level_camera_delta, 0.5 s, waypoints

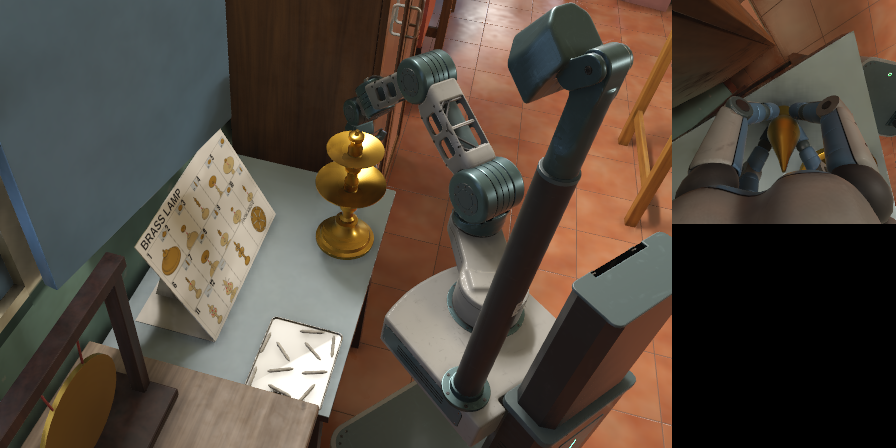R 132 1193 1302, 0 100 0, -1 0 -100, 25, tips 0 -22 157, 22 0 157, 0 23 157, -22 0 157. Base. Camera 1217, 5 72 69, 100 -7 0

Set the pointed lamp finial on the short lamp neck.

R500488500500500500477t500523487i467500480m500467480r534500479 B501500500
